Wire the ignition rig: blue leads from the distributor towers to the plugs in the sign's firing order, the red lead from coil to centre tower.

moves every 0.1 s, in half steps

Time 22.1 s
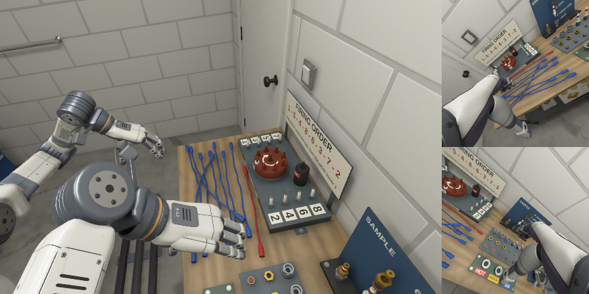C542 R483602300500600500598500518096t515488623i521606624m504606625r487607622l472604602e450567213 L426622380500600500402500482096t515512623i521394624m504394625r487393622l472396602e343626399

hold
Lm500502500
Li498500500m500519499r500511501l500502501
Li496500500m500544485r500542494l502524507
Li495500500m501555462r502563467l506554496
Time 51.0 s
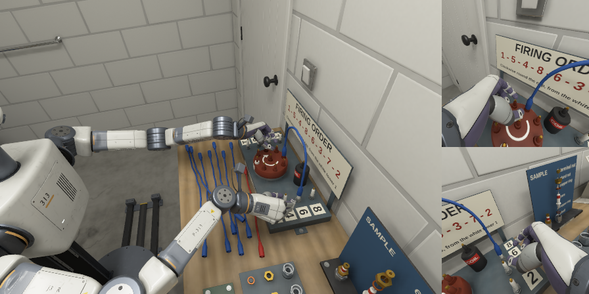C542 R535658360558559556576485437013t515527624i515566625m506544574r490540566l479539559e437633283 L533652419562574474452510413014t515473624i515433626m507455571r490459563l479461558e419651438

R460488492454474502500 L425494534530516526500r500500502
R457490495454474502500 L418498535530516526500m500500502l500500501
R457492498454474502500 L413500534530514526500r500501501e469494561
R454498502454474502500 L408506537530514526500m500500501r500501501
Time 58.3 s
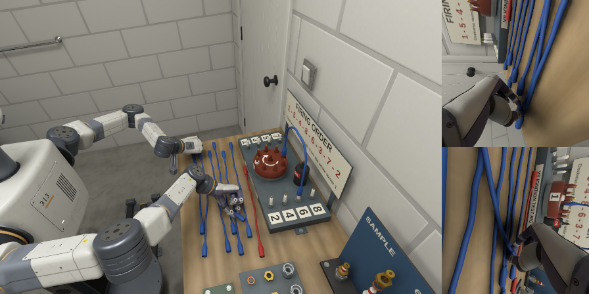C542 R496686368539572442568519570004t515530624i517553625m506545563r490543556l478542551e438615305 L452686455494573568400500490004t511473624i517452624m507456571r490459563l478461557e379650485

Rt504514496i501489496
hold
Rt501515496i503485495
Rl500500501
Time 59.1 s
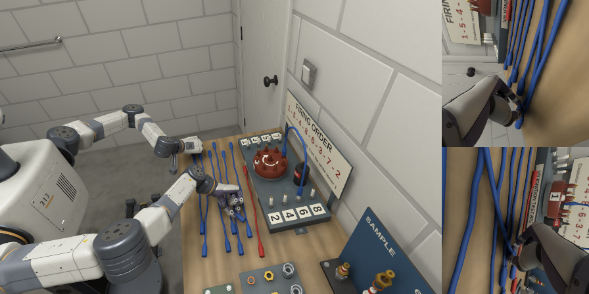C542 R496686367539572442568519570004t514530624i517553626m506545562r490543556l478542551e438615305 L452686455494573568400500490004t511473624i517452624m507456571r490459563l478461557e379650485

hold
hold
Rt502519494i502482492
Rt503522493i503479490
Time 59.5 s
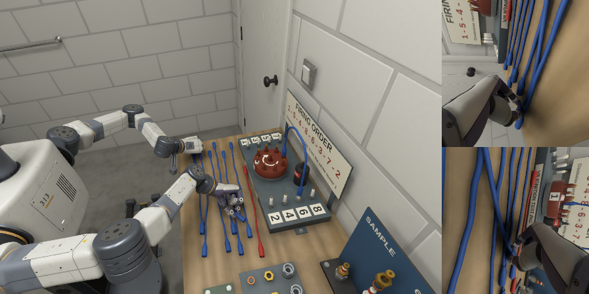C542 R496686367539572442569519570004t514530624i518553626m506545562r490543556l478542551e438615305 L452686455494573568400501490004t511473624i517452624m507456571r490459563l478461557e379650485

Rt503525491i503476488
Rt503518495i503483493r500500499
Rt503516496i503486495
hold
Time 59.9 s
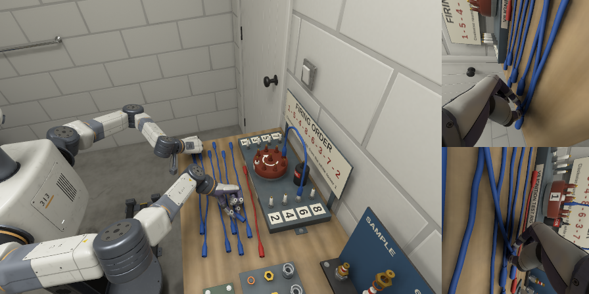C542 R496686368539572442568520570004t515530624i516553626m506545562r490543556l478542551e438615305 L452686455494573568400500490004t511473624i517452624m507456571r490459563l478461557e379650485

Ri503485494
Rt502518494i501482492
Rt503521493i502479490
Rt503525491i501476488
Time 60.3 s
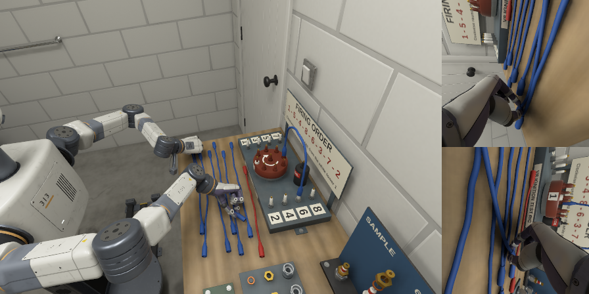C542 R496685368539572442569519570003t514530624i522552626m506545562r490543555l478542551e438614305 L452686455494573568400501490004t511473624i517452624m507456571r490459563l478461557e379650485

Rt505528489i500475486
Rt506527490i504475487
Rt505519494i503484493
Rt504515495i502486494
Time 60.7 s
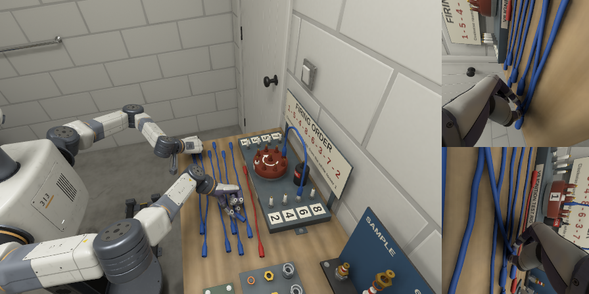C542 R496686367539572442569519570004t514530625i517553626m506545562r490543555l478542551e438615305 L452686455494573568400501490004t511473624i517452624m507456571r490459563l478461557e379650485

Rt504517495i502484494
Rt503516495i501485493
Rt501516496i503483494
Rt501517495
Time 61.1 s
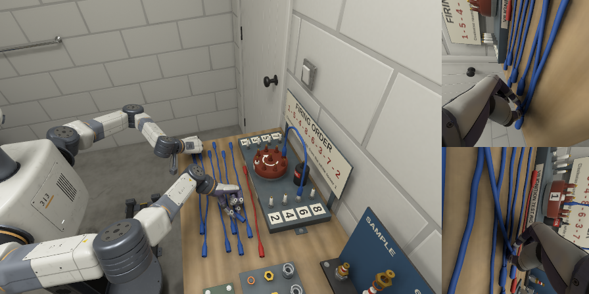C542 R496686367539572442568519570004t515530625i516553626m506545562r490543555l478542551e438615305 L452686455494573568400501490004t510473624i517452624m507456571r490459563l478461557e379650485

hold
Ri503483493
hold
Rt502519494i503481492
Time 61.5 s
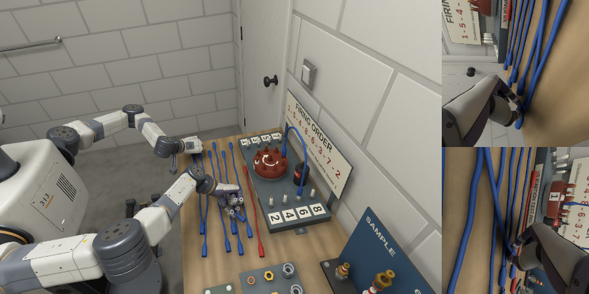C542 R496686367539572442569519570004t515530625i519553626m506545562r490543555l478542551e438615305 L452686455494573568400501490004t511473624i517452624m507456571r490459563l478461557e379650485

Rt502522493i502479491
Rt503521493
Rt502517495i503483493
hold
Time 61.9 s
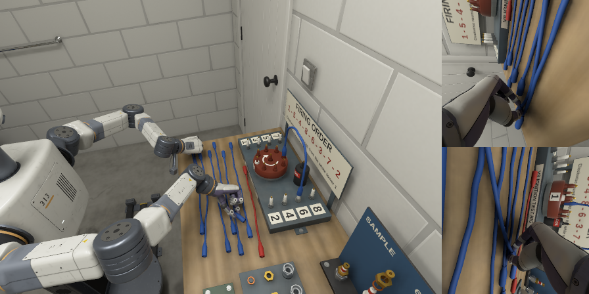C542 R496686368539572442568519570004t514530625i516553626m506545562r490543555l478542551e438615305 L452686455494573568400501490004t510473624i517452624m507456571r490459563l478461557e379650485

hold
R503498498507504500500 L501502506496494498500
R506492494513512499500 L499498510491486496500
R508488490521520499500 L498492513486480492500
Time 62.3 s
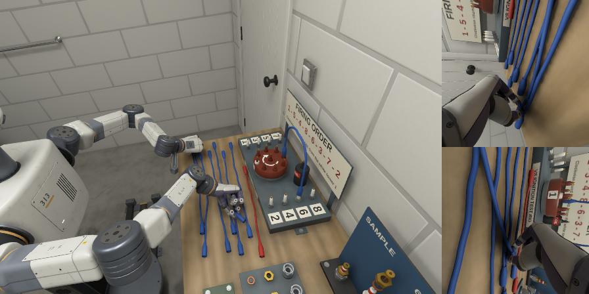C542 R496686367537574444571516569004t514530625i516553626m506545562r490543555l478542551e438615304 L452686455492575566401501486004t511473624i517452624m507456571r490459563l478461557e379650485

R509484488525526499500e500496481 L497486514481474488500
R507482489528528500500 L495480515481470484500
R506478491529528501500 L496478512482468483500
R505476492528528504500 L497474507480470482500
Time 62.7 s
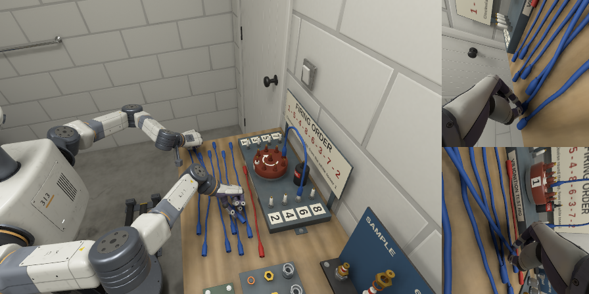C542 R497682366527584453583504556004t514530625i517553626m506545562r490543555l478542551e438615299 L451683458488584553406509466000t514467623i518456623m507456571r490459563l478461557e378650485

R504470495528526504500 L499468503479472480500t501495499i501505498m500500499l501499499
R501456497528518509500 L498452501479478477500t501498501i499493502m500500503r500501504l501500503e492484510
R500438500531508512500 L499436498478486471500t501497501
R502426499532502514500 L504422495476492468500t501496501
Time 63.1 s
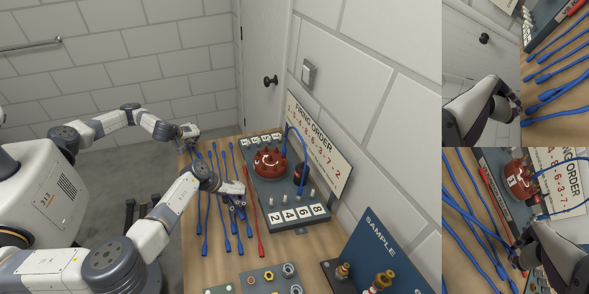C542 R498674365516594469590499544004t513530625i517553626m506545562r490543555l478542551e438613293 L451673457496592538415517450000t515466624i517451624m507457573r490460566l479461559e377647487

R503424498532502514500e490478457 L514420492476494468500t500495500
R508428498533506515500 L536424486477494470500t500495500
R515434498533510515500 L555432479475496471500t500495500
R513462499522508510500 L545460482483498480500t500495500
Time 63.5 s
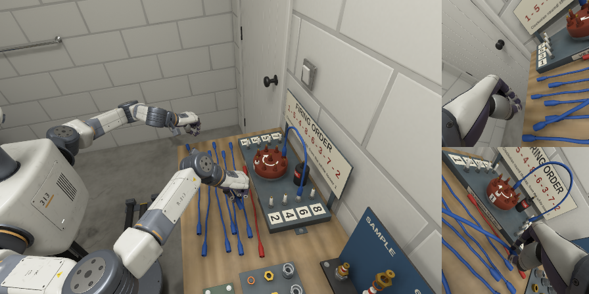C542 R499659366505599491591499541004t513530625i517553626m506545562r490543555l478542551e436610286 L458658454516596522422526443000t515461625i517448625m507456574r490460566l479461560e378645487

Lt501494498i501505498r500500499
L502498499t501493498i501508498m500500497r500500497l500500497
R498500501 L498500501t501496499i501505499
R500500500 Lt500496499m500500497r500500497
